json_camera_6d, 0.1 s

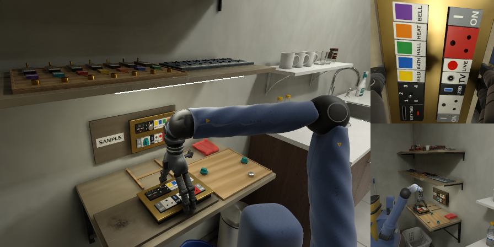R -38 265 843, -1 94 35, 61 28 -74, 152, tips 0 -89 177, 15 90 177, -15 90 177. Base. Camera 602, 2 -93 -38
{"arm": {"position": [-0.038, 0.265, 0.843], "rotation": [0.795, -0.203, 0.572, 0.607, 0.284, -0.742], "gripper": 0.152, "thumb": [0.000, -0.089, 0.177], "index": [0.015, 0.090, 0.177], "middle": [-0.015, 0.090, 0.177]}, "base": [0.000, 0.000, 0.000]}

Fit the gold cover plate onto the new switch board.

{"arm": {"position": [-0.039, 0.269, 0.844], "rotation": [0.795, -0.207, 0.570, 0.607, 0.294, -0.739], "gripper": 0.141, "thumb": [0.000, -0.060, 0.184], "index": [0.015, 0.066, 0.185], "middle": [-0.015, 0.066, 0.185]}, "base": [0.000, 0.000, 0.000]}
